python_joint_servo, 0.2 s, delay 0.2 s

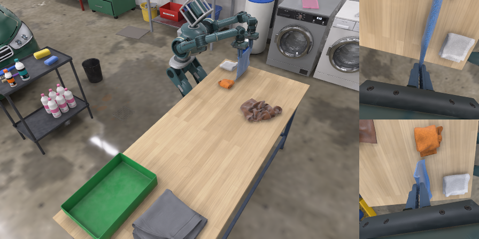R joints 124 16 -106 74 -62 90 -37, 516 -62 231, 12 1 -99, -99 -1 -12, 4. L joints 113 26 -88 78 103 -102 -37, 518 121 230, 10 0 -99, -99 0 -10, 4. Torso joints 264. Base. Camera 1280 -1814 1350, -45 56 -69, 80 60 -4
right.servo_j([2.168, 0.280, -1.851, 1.288, -1.088, 1.571, -0.642])
right.gripper.move(0.004)
left.servo_j([1.967, 0.451, -1.537, 1.359, 1.801, -1.779, -0.637])
left.gripper.move(0.004)
torso.move(0.264)
base.move(0.000, 0.000, 0.000)

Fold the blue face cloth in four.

right.servo_j([2.106, 0.238, -1.868, 1.183, -1.127, 1.547, -0.704])
right.gripper.move(0.000)
left.servo_j([1.922, 0.408, -1.554, 1.257, 1.750, -1.742, -0.699])
left.gripper.move(0.000)
